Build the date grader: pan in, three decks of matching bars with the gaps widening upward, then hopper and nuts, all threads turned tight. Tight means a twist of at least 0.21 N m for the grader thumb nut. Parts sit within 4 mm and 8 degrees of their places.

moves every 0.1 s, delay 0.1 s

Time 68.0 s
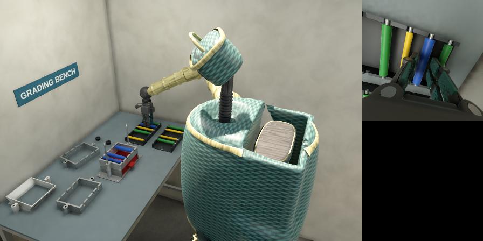C530 R436760696499600500538500592031e535645654

R500504499500500500485
hold
R500501499
hold
hold
R501500499500500500494
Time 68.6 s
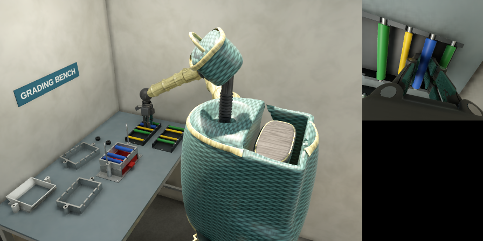C530 R436762696499600500538501592021e534646654

hold
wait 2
R500489500
R499478498
R496472489
R492473477
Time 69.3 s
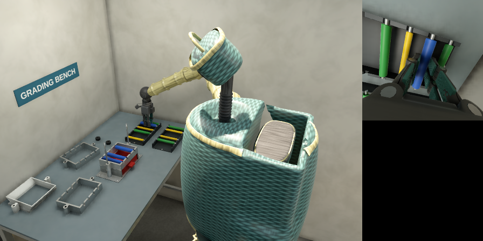C530 R436758696499600500538501592021e536644654

R485476465
R481479457
R479481453
R478482453e489488496
R476483455e484489495
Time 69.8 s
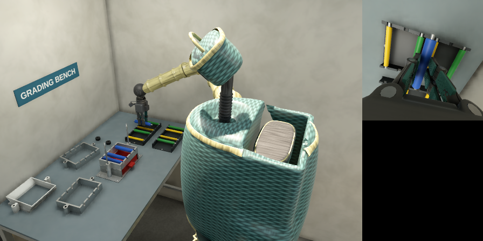C530 R429747680499600500538500592021e535636653

R474483456e481489494
R472483457
R471482458
R470482458500499500500
R469482460
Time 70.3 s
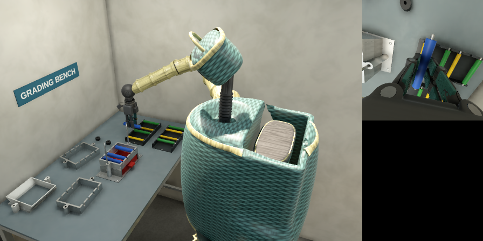C530 R414737654499600500538500592021e525630649

R469483460
R470484458
R473486456
R479490453
R490497450
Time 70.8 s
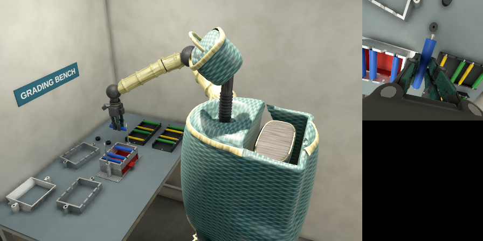C530 R398729633500600500538500593021e509623643

R502503450
R514510452
R522516456
R525520463
R524521471
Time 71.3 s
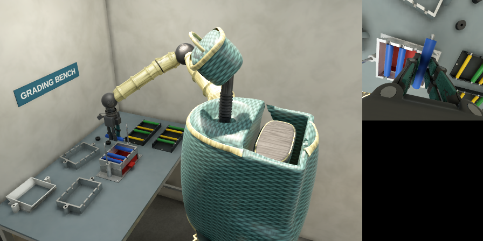C530 R400732607499600500538500593021e503619639

R517519481
R511516489
R505509495
hold
hold
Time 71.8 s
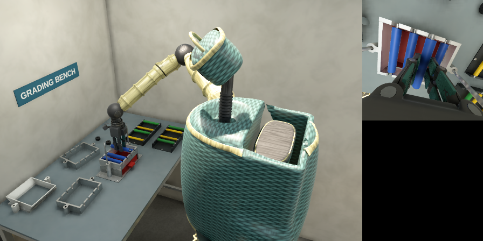C530 R408741597499600500538500593021e502620639

hold
hold
R499505500
R499511500
R499515500
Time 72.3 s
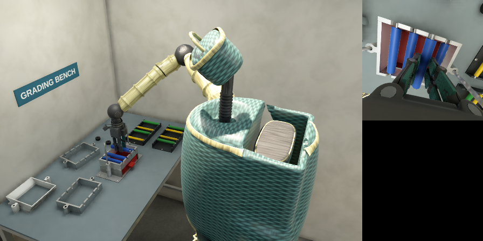C530 R408743597499600500538501593021e502621639

R499514500
R500512499
R500509499
R500505500
hold
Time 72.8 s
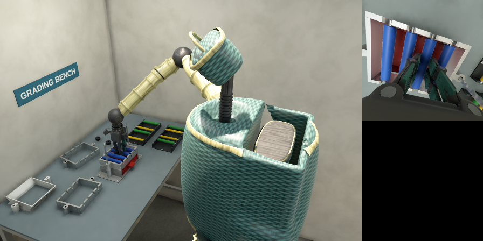C530 R407749597499600500538501593021e499624639

hold
hold
R500499499500500500510
R500499499500500500505
hold
hold
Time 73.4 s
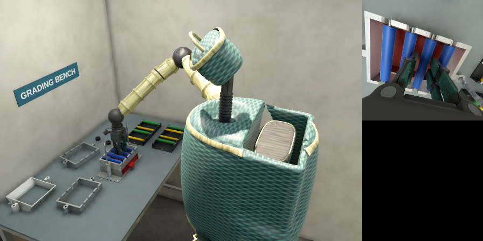C530 R407749597499600500538501593030e499624639

hold
hold
hold
R500499500
R500492500
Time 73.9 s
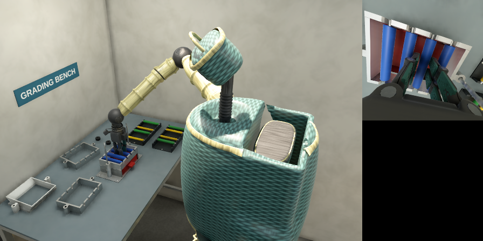C530 R407749597499600500538501593026e499624639

R500482499
R494474499500507500500
R485472499500519500500e497490495
R473479499500530499500
R463492500500535499500
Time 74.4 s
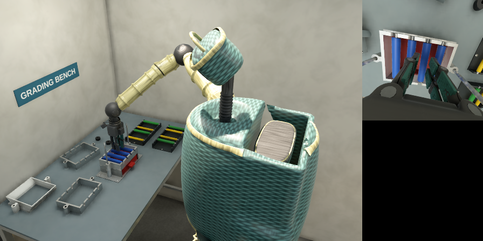C530 R403739597499600500554501584026e500620638

R457503501500537500497
R457509502500538500500
R458512503501538500500
R459513504501537501500
R459515504501537501500
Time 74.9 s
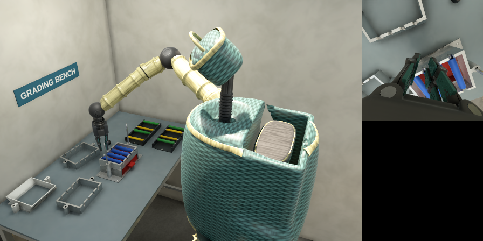C530 R381742599500600499595500530023e483621628

R459515505501537501500
R460516505500537501500
R462517505500536501500
R469518505501532500500
R480517503501524500500
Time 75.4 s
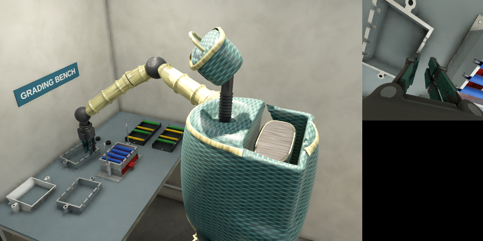C530 R360750601500600499593500464023e465630616

R490512502501515501500
R497505501
hold
hold
R500500500500500500500
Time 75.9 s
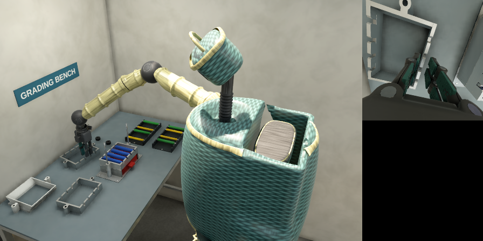C530 R356754602500600500585500447023e459634612

R500502500
R500511499
R499520498
R499522498
R500518499
R501512499
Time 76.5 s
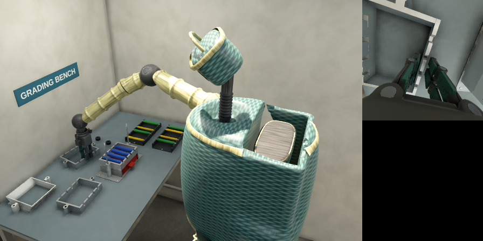C530 R355761602500600500585500447023e457639611

R500507499500500501477
R499503500
hold
R500501500
hold
